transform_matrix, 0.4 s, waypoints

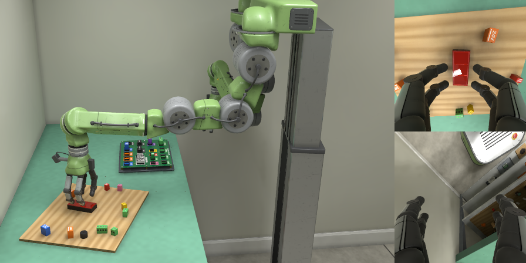R 189 -438 44, 0 0 -100, 50 87 0, 126, tips 18 -74 147, 18 74 147, -18 74 147, -18 -74 147. L 606 279 55, 0 0 -100, -22 -98 0, 45, tips 18 30 147, 18 -31 147, -18 -30 146, -18 30 146. Base. Camera 182 1585 805, 4 -93 -37, -100 -5 2
right matrix: -0.867 0.498 0.003 0.189 0.498 0.867 0.002 -0.438 -0.001 0.003 -1.000 0.044; gripper: 0.126; thumb: 0.018 -0.074 0.147; index: 0.018 0.074 0.147; middle: -0.018 0.074 0.147; ring: -0.018 -0.074 0.147
left matrix: 0.975 -0.222 0.004 0.606 -0.222 -0.975 -0.002 0.279 0.004 0.001 -1.000 0.055; gripper: 0.045; thumb: 0.018 0.030 0.147; index: 0.018 -0.031 0.147; middle: -0.018 -0.030 0.146; ring: -0.018 0.030 0.146
base: 0.000 0.000 0.000

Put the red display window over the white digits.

right matrix: -0.867 0.498 0.003 0.189 0.498 0.867 0.003 -0.438 -0.001 0.004 -1.000 0.044
left matrix: 0.975 -0.221 0.004 0.605 -0.221 -0.975 -0.004 0.278 0.005 0.003 -1.000 0.045; index: 0.018 -0.029 0.147; middle: -0.018 -0.029 0.146; ring: -0.018 0.029 0.146
